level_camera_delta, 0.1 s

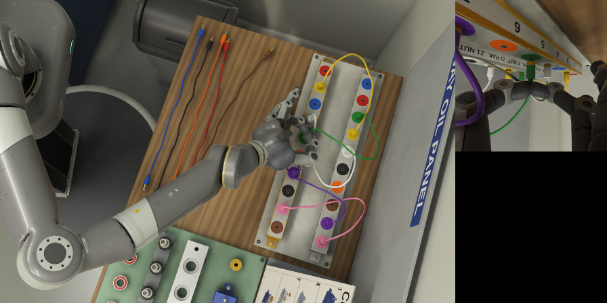R 197 1339 360, 72 56 42, -51 0 86, 0, tips 0 -12 157, 30 95 176, 0 7 161, -30 95 177. Base. Camera 1408, 0 97 23, 100 0 0

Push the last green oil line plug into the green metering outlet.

R498503498500500500501t500503499i500510495m500494496r500510495 B500500500
